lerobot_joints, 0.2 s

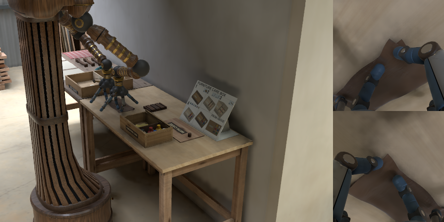R joints 40 54 -126 110 42 -76 -1, 407 -45 878, 0 -1 -100, 0 100 -1, 32, tips 0 -27 179, 147 0 157, 0 25 178, -145 0 159. L joints 52 62 -134 115 42 -68 -6, 410 153 879, 0 0 -100, 0 100 0, 29, tips 0 25 178, 142 0 161, 0 -23 178, -145 0 159. Torso joints 599. Base. Camera -839 -2602 2045, 50 77 -39, 84 -54 1
{"right_j1.pos": 39.6, "right_j2.pos": 53.8, "right_j3.pos": -126.1, "right_j4.pos": 110.1, "right_j5.pos": 42.0, "right_j6.pos": -76.2, "right_j7.pos": -0.9, "right_grip.pos": 16, "right_thumb_x.pos": 0.0, "right_thumb_y.pos": -27.0, "right_thumb_z.pos": 178.7, "right_index_x.pos": 146.7, "right_index_y.pos": 0.0, "right_index_z.pos": 156.9, "right_middle_x.pos": -0.2, "right_middle_y.pos": 24.8, "right_middle_z.pos": 178.3, "right_ring_x.pos": -144.5, "right_ring_y.pos": -0.3, "right_ring_z.pos": 159.0, "left_j1.pos": 51.7, "left_j2.pos": 62.1, "left_j3.pos": -134.5, "left_j4.pos": 115.0, "left_j5.pos": 42.2, "left_j6.pos": -68.4, "left_j7.pos": -5.7, "left_grip.pos": 15, "left_thumb_x.pos": 0.0, "left_thumb_y.pos": 24.9, "left_thumb_z.pos": 178.4, "left_index_x.pos": 142.3, "left_index_y.pos": -0.1, "left_index_z.pos": 161.0, "left_middle_x.pos": 0.1, "left_middle_y.pos": -23.4, "left_middle_z.pos": 178.2, "left_ring_x.pos": -144.9, "left_ring_y.pos": 0.0, "left_ring_z.pos": 158.6, "t1.pos": 599.0, "forward.pos": 0.0, "left.pos": 0.0, "turn_left.pos": 0.0}

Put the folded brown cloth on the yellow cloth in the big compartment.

{"right_j1.pos": 39.6, "right_j2.pos": 54.4, "right_j3.pos": -125.3, "right_j4.pos": 111.6, "right_j5.pos": 42.7, "right_j6.pos": -77.5, "right_j7.pos": -0.6, "right_grip.pos": 17, "right_thumb_x.pos": 0.0, "right_thumb_y.pos": -26.2, "right_thumb_z.pos": 178.3, "right_index_x.pos": 146.3, "right_index_y.pos": 0.0, "right_index_z.pos": 157.4, "right_middle_x.pos": -0.2, "right_middle_y.pos": 26.0, "right_middle_z.pos": 178.9, "right_ring_x.pos": -146.3, "right_ring_y.pos": -0.3, "right_ring_z.pos": 157.6, "left_j1.pos": 51.9, "left_j2.pos": 63.0, "left_j3.pos": -133.7, "left_j4.pos": 116.6, "left_j5.pos": 43.0, "left_j6.pos": -69.4, "left_j7.pos": -5.4, "left_grip.pos": 16, "left_thumb_x.pos": 0.0, "left_thumb_y.pos": 25.9, "left_thumb_z.pos": 179.0, "left_index_x.pos": 147.3, "left_index_y.pos": -0.1, "left_index_z.pos": 157.0, "left_middle_x.pos": 0.0, "left_middle_y.pos": -26.1, "left_middle_z.pos": 179.4, "left_ring_x.pos": -146.2, "left_ring_y.pos": 0.0, "left_ring_z.pos": 157.6, "t1.pos": 599.0, "forward.pos": 0.1, "left.pos": 0.0, "turn_left.pos": 0.0}
